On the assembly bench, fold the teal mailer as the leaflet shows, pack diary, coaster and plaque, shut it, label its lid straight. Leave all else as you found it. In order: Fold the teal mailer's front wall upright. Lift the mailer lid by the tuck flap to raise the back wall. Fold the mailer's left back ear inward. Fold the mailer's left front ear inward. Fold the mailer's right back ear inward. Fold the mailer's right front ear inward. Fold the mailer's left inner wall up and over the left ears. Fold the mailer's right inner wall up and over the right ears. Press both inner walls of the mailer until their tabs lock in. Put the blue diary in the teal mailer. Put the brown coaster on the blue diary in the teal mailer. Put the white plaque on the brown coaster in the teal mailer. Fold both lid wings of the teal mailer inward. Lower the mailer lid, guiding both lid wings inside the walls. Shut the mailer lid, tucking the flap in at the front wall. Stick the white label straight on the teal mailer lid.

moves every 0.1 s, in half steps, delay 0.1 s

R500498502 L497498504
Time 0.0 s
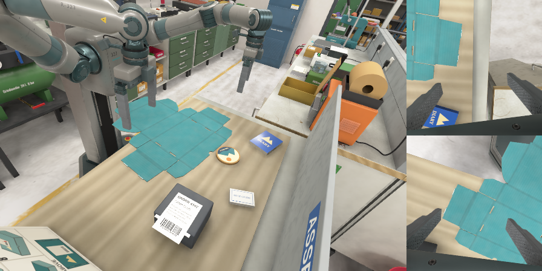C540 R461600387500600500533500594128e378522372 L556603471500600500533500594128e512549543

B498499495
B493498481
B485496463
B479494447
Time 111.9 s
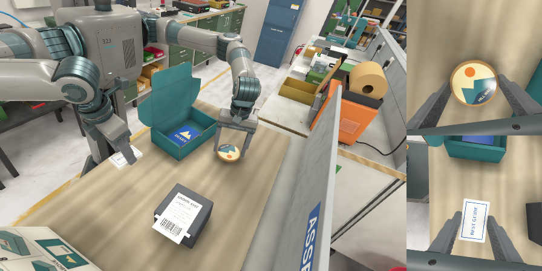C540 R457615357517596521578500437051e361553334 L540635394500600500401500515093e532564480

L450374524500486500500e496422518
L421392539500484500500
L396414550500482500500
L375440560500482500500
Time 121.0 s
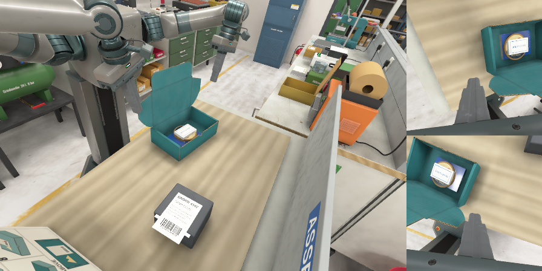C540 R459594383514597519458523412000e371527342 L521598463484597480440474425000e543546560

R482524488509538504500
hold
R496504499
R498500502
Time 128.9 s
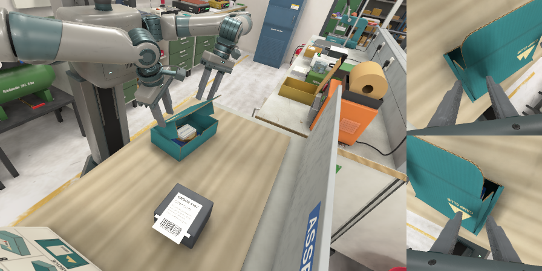C540 R479605396517595527470531410047e391532342 L511605436478595477419469450047e546551534

R489490506
hold
L500498502
hold
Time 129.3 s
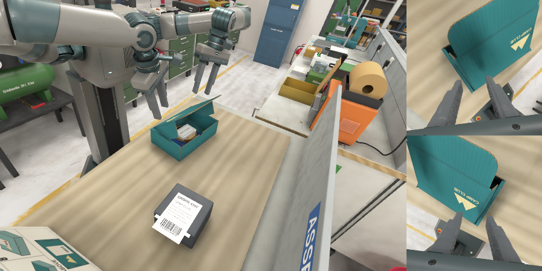C540 R476602398515596522474525407047e391528343 L508602439482596480415475453047e546547533

hold
L497498504
R498498502 L497498504
hold
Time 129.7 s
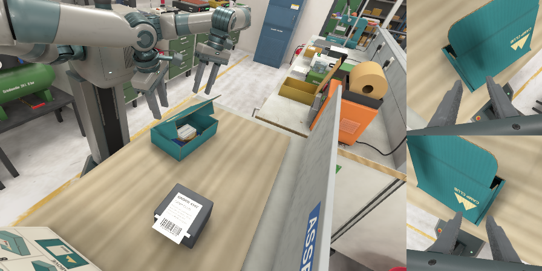C540 R476601398515596522474525407047e391528343 L508602439482596480415474453047e546547533

hold
R508474500500502500500e506486509 L494482501504512489500
R520446494e515472517 L490466500509526477500e483454454
R537408487497506504500 L483448494516546462500e471426423
R546382483495506505500 L472440488518560453540e459414402
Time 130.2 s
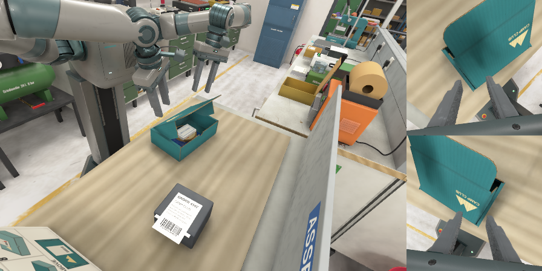C540 R478597398515596522473525407047e391526344 L507599439487598484411481459047e545544531

R555360481495508505500 L454450474518570442540e445408380
R562350478495510505500 L439466461515576436522
R572350478494512507500 L425486450508578430500
R584356479493512507500 L420504443500580429500
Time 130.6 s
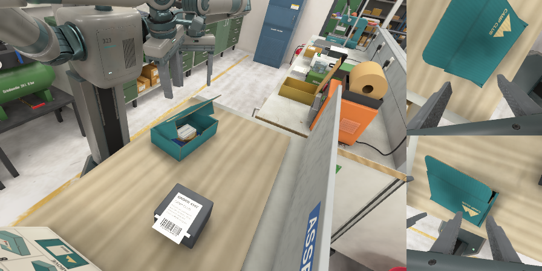C540 R487576394513597519468522408047e397517351 L500592435514599493401514496090e537530514

R601370484492514509500 L428526444492580431500
R619388488492514511500 L441544451487576436500
R626416493492516511500 L460552465484566448500
R628442496489518512500 L472552476484554458500
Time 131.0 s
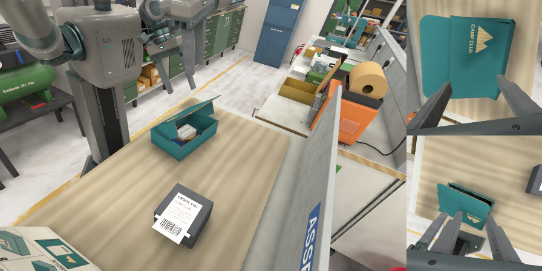C540 R502555390509599515460517410047e413508364 L489596426545587477420550534090e526521494

R623472499489518512500 L483542484488540471500
R616506503489520512500
R592550511489520512500
R552598517489518512500e570544537
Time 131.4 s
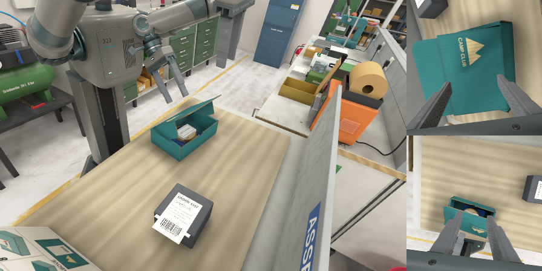C540 R522551390502599510450510414047e436509382 L487602423551577462439564546090e522523486

R512632521492516511460e521538486
R485650521494514509460e494534458
R475642521496512507460
R478624520497508505500
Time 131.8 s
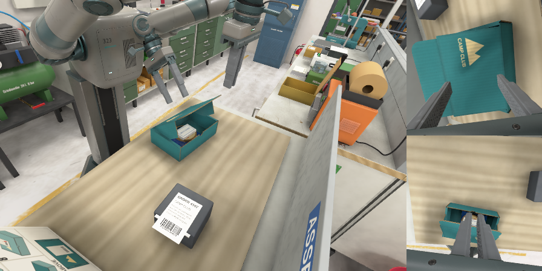C540 R526571393497600505443502418000e444515384 L487603423551577461439564546090e522523486

R482590517497506504500
R490554510
hold
hold
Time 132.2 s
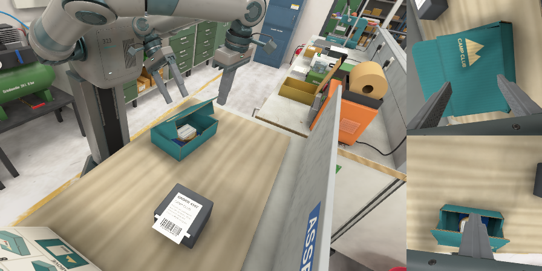C540 R523585395495600504440500420000e442519379 L487603423551577461439564546090e522523486

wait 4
L498500502
L500500500
R500498502
L500500500
hold
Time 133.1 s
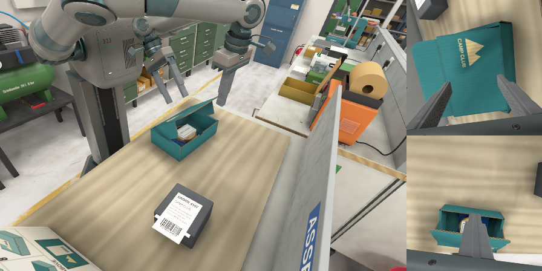C540 R523586395495600504440500420000e442519379 L487603423551577461439564546090e522524486

hold
hold
L498514502
L500534502
L502556500e508536479
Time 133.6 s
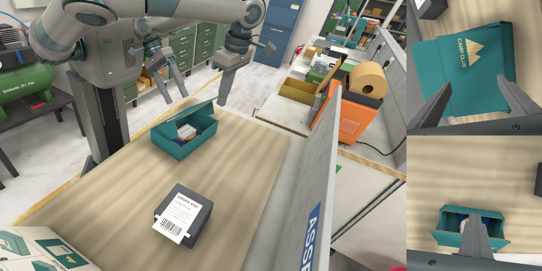C540 R523586395495600504440500420000e442519379 L487603422551577461439564546090e523524486

R495500503 L505570497
R478508516 L505574497
R459518528 L503570496
R445534540 L505550497
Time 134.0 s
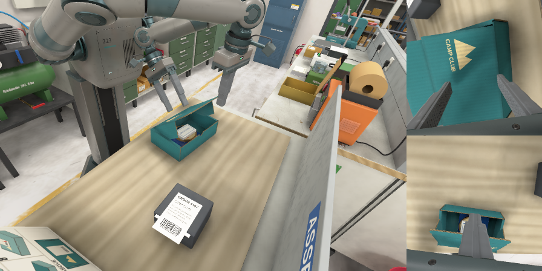C540 R523586396495600504440500420000e442519379 L488613422551577462439564546090e524530482

R444548542 L505530497
R464564527
R490576510 L502506498
R514588491
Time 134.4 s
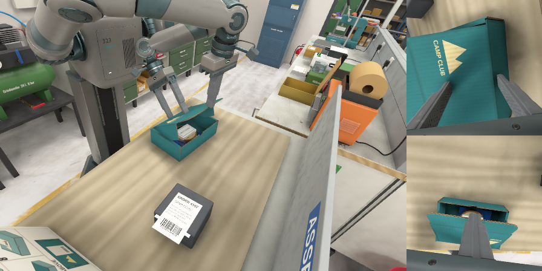C540 R515593401495600503440500420000e437517374 L489620421552576461439564546090e525536480

R524598482
R527602479502500502500
R524604481e538564496
R517600485
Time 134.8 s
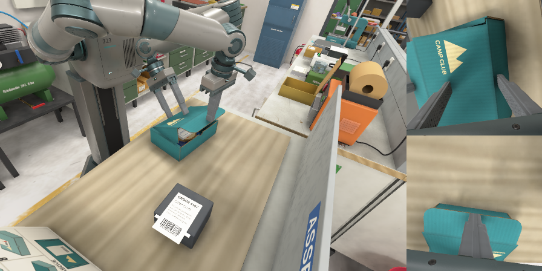C540 R518607399495600504440500420000e441525372 L489620421551577462438564546090e525536480

R512594490
R507584495
R505576497
R505566497
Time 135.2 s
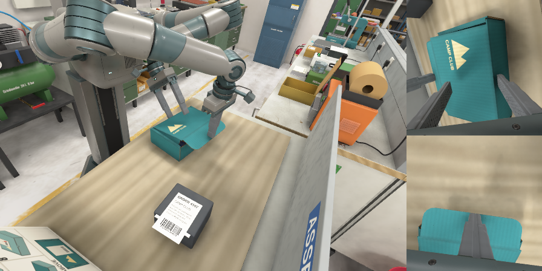C540 R521622397495600504440500420000e445534371 L489620421551577462438564546090e525536480

R505558495
R505552495
R503548496
R498534502
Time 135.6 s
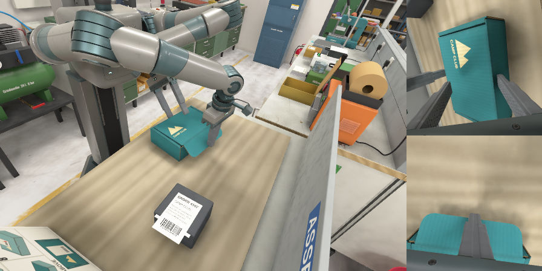C540 R522632396494600504440500420000e447539371 L489620421551577461439564546090e525536480

R493518505
R488498510
R483482513
R476466518
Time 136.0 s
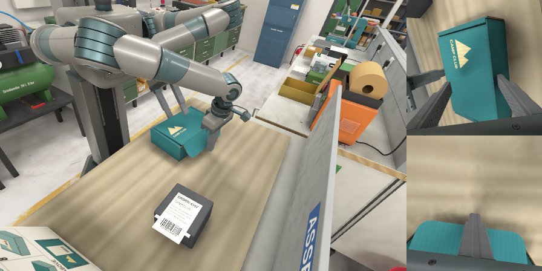C540 R522637396495600504440500420000e448541370 L489620421551577462438564546090e525536480

R471454523
R471444523 L500496500
R471438523
R470442525
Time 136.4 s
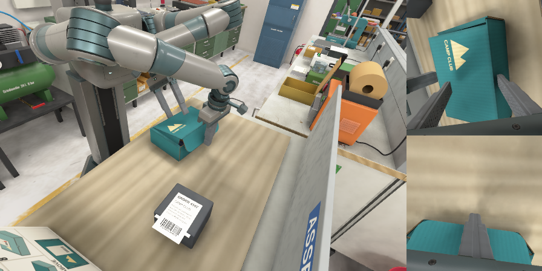C540 R518631399495600504440500420000e445537369 L489620421551577462438564547090e525536480

R466450526e481464502
R463468529e484470501
R463480529
R471492523 L500500500
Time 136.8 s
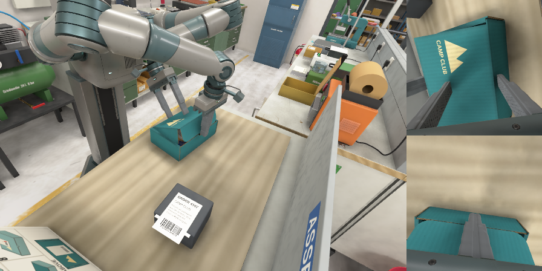C540 R514623402495600504440500420000e441530369 L489620421551577462438564547090e525536480

R481496514 L500504500
R493498507 L500514500
R498498502 L500522500
R502498498 L502530500
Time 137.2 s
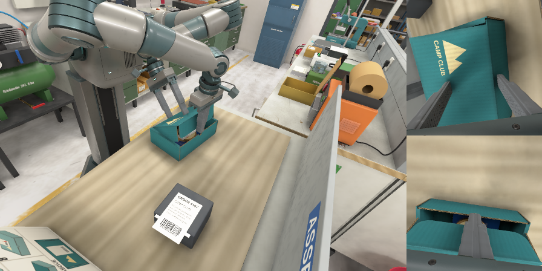C540 R510623405495600504440500420000e440528369 L489621421551577462438564546090e525536480

R505498497 L502538500
R509498496 L502540500
R509498494 L502536500
R519494488 L502532500
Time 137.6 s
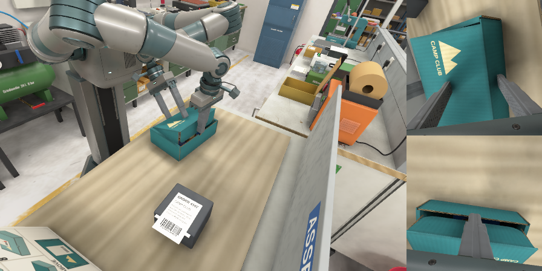C540 R511623404495600504440500420000e440529369 L488625421551577462439564546090e525540478

R529486479 L502530498e503520495
R539470471 L502530498
R543456468 L502528498
R536440473 L500526500
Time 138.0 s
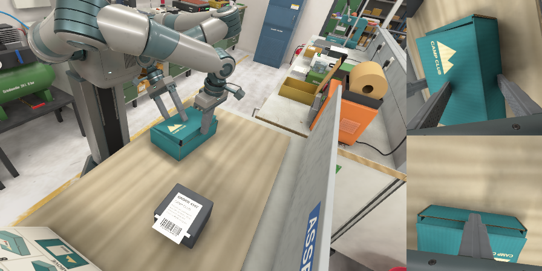C540 R515621401495600504440500420000e442530370 L489629421551577461439564546091e525543476

R524434481 L502524500
R512448490 L502520500
R505468497
hold
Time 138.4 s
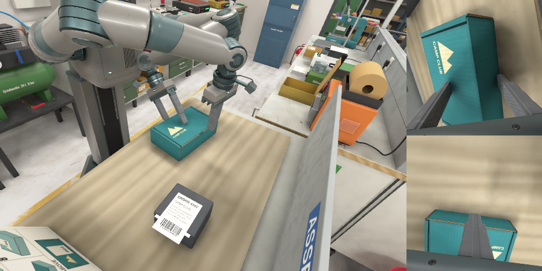C540 R520612398495600504440500420000e443529372 L488632421551577461439564546090e525545475

hold
L502506500500500500500
hold
hold
hold
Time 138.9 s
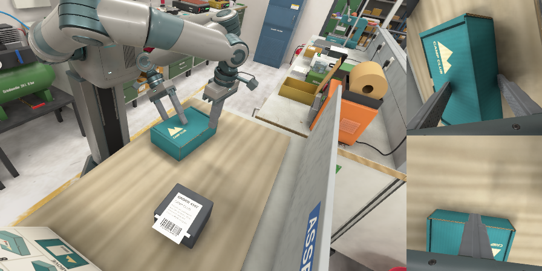C540 R520610398495600504440500420000e443528372 L488632421552576461439565546091e525546475

hold
R500500500
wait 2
R492500478503500495500 L497496504500500500519
R483500452506502489500 L490486508502498502500
R471502414510502480500 L473464521503498505500
R460502388514502472500 L453444539508500510500
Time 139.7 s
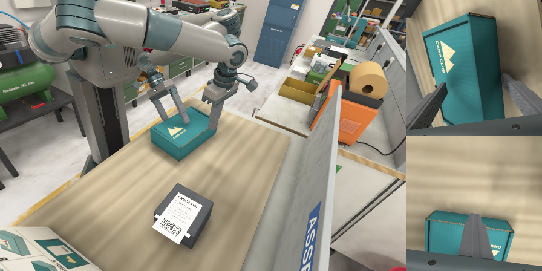C540 R520611395497600505440502420000e441528370 L489631421552576461439565546109e525545475

R452500368515502468500e373530392 L447426559521500527500
R450500357517502465500e363542394 L446428573535500546460
R451500351517502465500 L454438574540500555460
R451502349518502463500 L460448565536500552460
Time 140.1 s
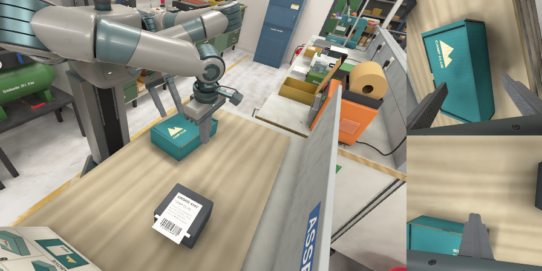C540 R513611375513598513440518422000e422532353 L481622429543585469432553551092e526537481

R451502349518502463500 L473466543525500538460
R448500346518502463500 L483480523514500521460
R448500346518502463500 L492492509507500507479
R446498346517502465530e402576461
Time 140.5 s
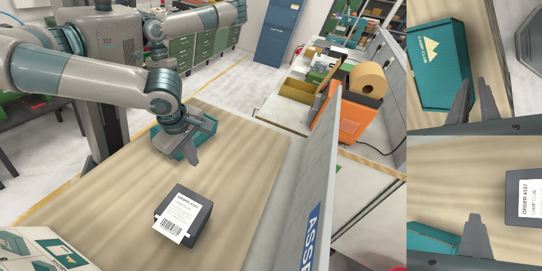C540 R506612351532592523446538425000e399543340 L477616437522596483423527557015e532536493

R448498348517504465500
R450496349516504462500
R450498349516504462500
R451498353516502464500
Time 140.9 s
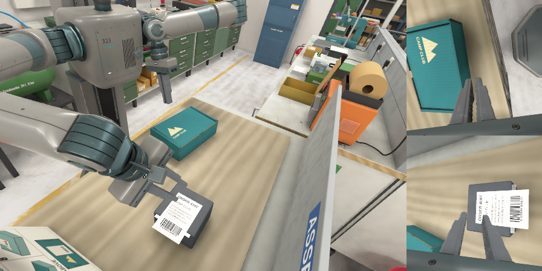C540 R497612326549581532454555431030e384555334 L476616437521597484423526558007e532536493

R453496370513502468500
R461496394510502473500
R475496434506502483500
R486496467
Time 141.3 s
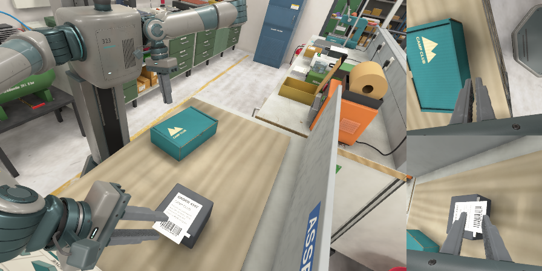C540 R490612304563568538465569436030e380565332 L476616437521597484423526558007e532536493

hold
hold
hold
R499498504500500500500
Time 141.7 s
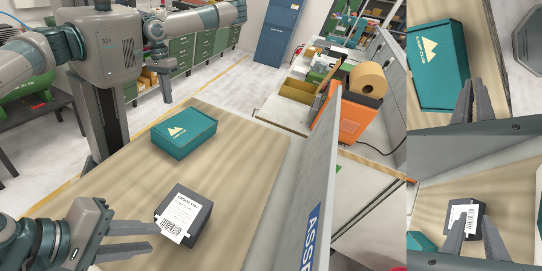C540 R488612299566565538467571437030e381567332 L476616437521597484423526558007e532536493

hold
hold
L501500504
hold
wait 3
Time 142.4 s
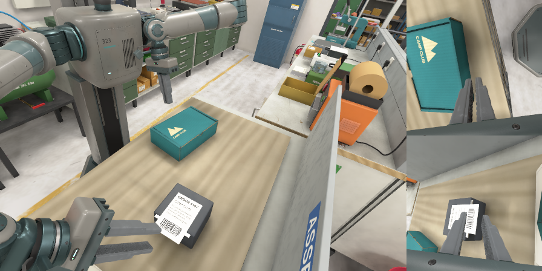C540 R488612300566565538467571438030e381567332 L477616437521597484423526558007e532536493

R507512516
R513526527
R520544541
R523550546500502500500e496514499
R522548543e498514500
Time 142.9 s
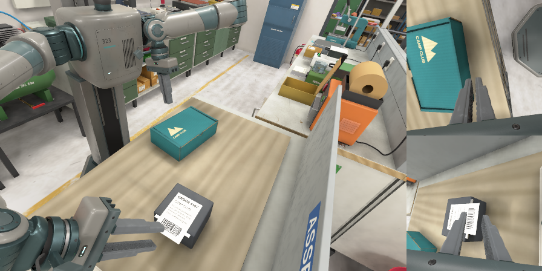C540 R490615302566565538467571438030e380569332 L477616437521597484423526558007e532536493

R517538538
R511518527 L499498504
R507500518500500500490
R505484513
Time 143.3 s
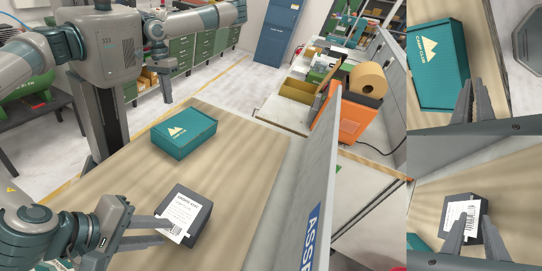C540 R493622308566565538466571438030e379570332 L477616437521597484423526558007e532536493

R503476513500500500489
R505474513
R507478516500500500492
R505486513
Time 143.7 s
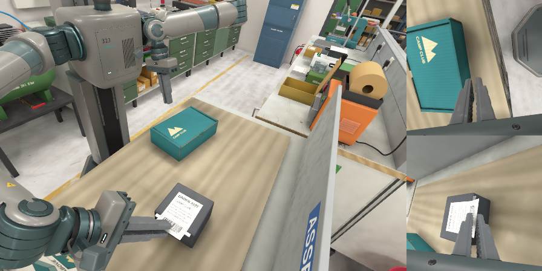C540 R494620309567565538466571438008e378569332 L476616437521597485423526558007e532536493

hold
R503500507
hold
hold
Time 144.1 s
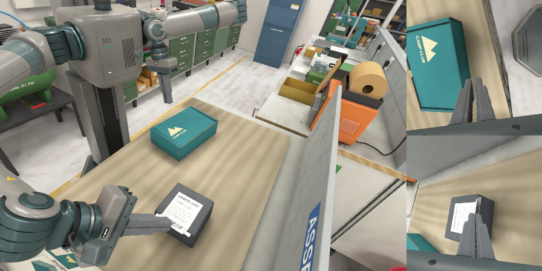C540 R494618310567564538467571438000e378568332 L476616437521597484423526558007e532536493

hold
R504490509
R505478513
R509460518
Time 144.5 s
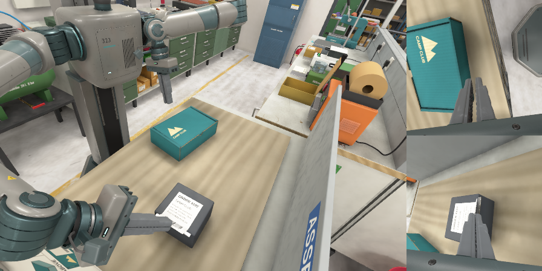C540 R494617311567564538467571438000e378568332 L476616437521597484423526558007e532536493

R508446522498500500500
R511438527496500501500
R512432531493500505500
R513432527488500508500
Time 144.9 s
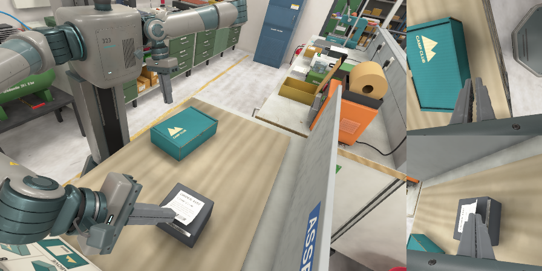C540 R496611313566565537466570437000e378565332 L477616437521597485423526558007e532536493

R511430525484500509500
R507430516477500512500
R503432517475498513500
R502448541480486510500
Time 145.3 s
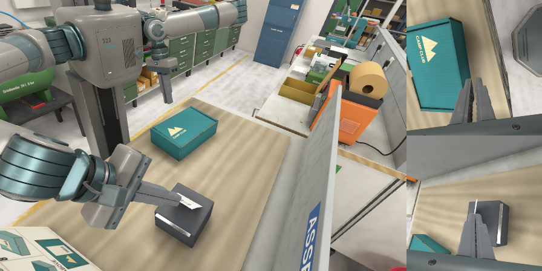C540 R498600317563570532463564432000e378557333 L477616437521597485423526558007e532536493

R502470578489472506500e523472507
R502490617498456502500e525488505
R503498644500446500500e532496505
R504498658500440500500
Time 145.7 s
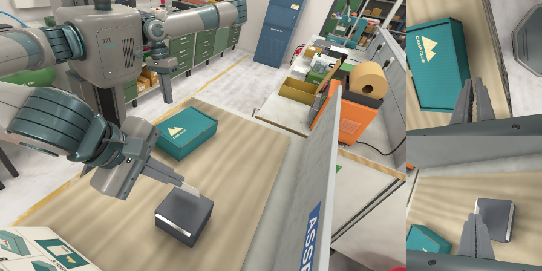C540 R498594326557576532469556423000e381551334 L477616437521597484423526558007e532536493

R504496666500436500500
R502498670502436500500
R502500670502434500500
R500500667502436500500
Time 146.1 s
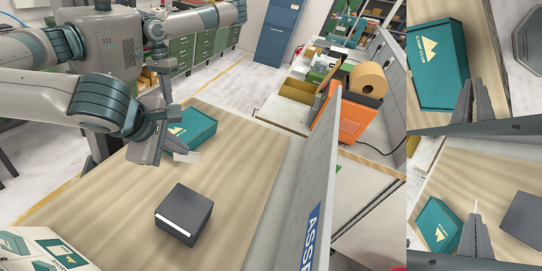C540 R499594351543576549496556417000e387551335 L477616437521597484423526558007e532536493

R501498666502436498500e584498519
R499498665502436500500
R497498663502436500500
R497500663502436500500
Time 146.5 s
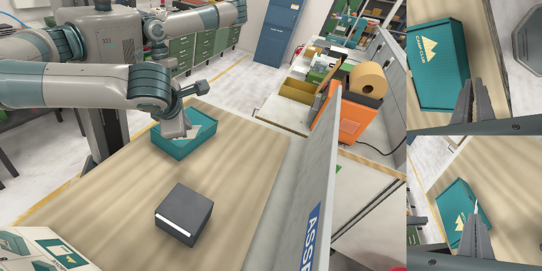C540 R499595377523575561525556421000e399551338 L477616437521597485423526558007e532536493

R497500661502436500500
R497500655502438500500
R497500644502442500500
R497500622502450500500e597500553
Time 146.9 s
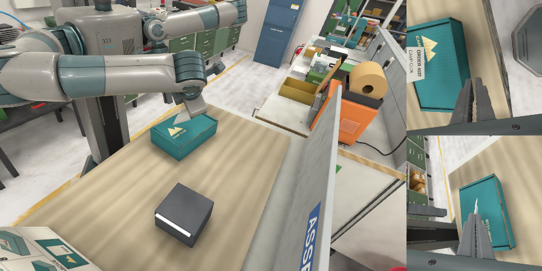C540 R499595402500575566551557435000e416551344 L477616437521597485423526558007e532536493

R498498598502460500500
R497498563
R497498532500488500500
hold
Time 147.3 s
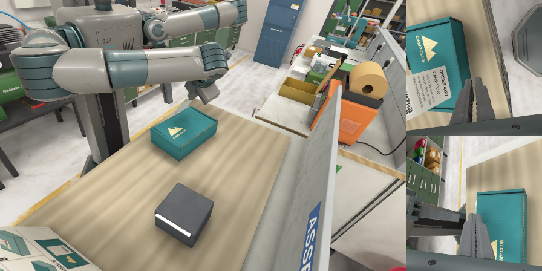C540 R499595419483575564565558450000e429550351 L477616437521597484423526558007e532536493

hold
R500498502
hold
hold
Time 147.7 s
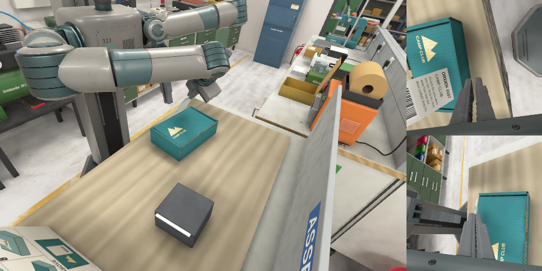C540 R499595420482575564566558451000e430550352 L477616437521597484423526558007e532536493

hold
hold
R499498504
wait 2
R496504497500500498500
